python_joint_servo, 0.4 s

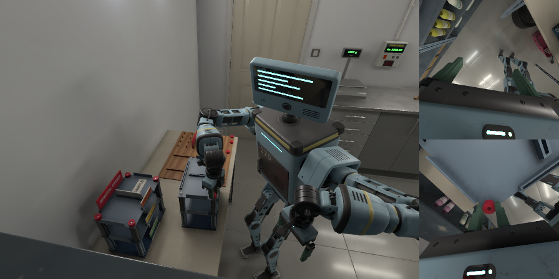R joints 114 3 -94 82 -78 88 134, 436 59 264, 0 0 -100, -82 -57 0, 26. L joints 23 109 4 131 113 -88 40, 286 392 317, 0 0 -100, 0 -100 0, 110. Torso joints 497. Base. Camera 694 671 1032, -30 -76 -58, -93 37 0
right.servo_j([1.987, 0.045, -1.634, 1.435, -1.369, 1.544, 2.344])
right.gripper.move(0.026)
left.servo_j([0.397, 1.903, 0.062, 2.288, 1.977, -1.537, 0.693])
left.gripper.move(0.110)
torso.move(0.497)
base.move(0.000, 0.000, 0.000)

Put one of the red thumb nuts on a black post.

right.servo_j([1.999, 0.044, -1.659, 1.436, -1.355, 1.521, 2.756])
right.gripper.move(0.000)
left.servo_j([0.395, 1.904, 0.064, 2.287, 1.977, -1.537, 0.693])
